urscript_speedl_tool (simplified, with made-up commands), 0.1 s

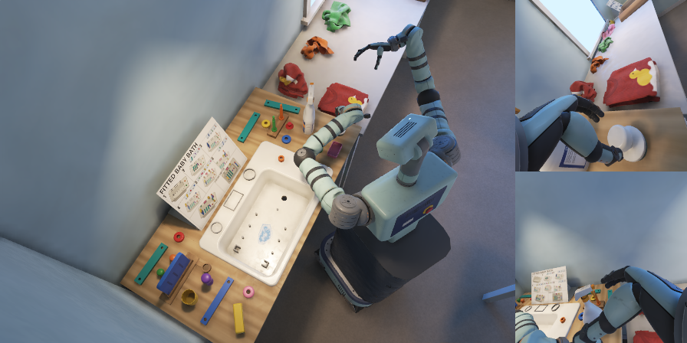R 371 1136 1103, -56 47 -68, -78 0 63, 81, tips 12 -9 103, 18 88 104, 3 89 106. L 297 1418 1017, 0 100 0, 28 0 -96, 56, tips 13 -5 104, 18 -73 105, 3 -74 105. Base. Camera 1597, -7 88 47, 100 8 0

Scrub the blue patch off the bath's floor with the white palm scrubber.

right: speedl(in_tool([0.000, 0.000, 0.000, 0.00, 0.00, 0.00]), a=5)
right: rq_move(0)
right: set_thumb([0.000, 0.000, 0.000])
right: set_index([0.000, 0.000, 0.000])
right: set_middle([0.000, 0.000, 0.000])
left: speedl(in_tool([-0.010, 0.001, 0.125, 0.00, 0.00, 0.00]), a=5)
left: rq_move(78)
left: set_thumb([0.000, 0.000, 0.000])
left: set_index([0.000, 0.000, 0.000])
left: set_middle([0.000, 0.000, 0.000])
set_base([0.000, 0.000, 0.00])
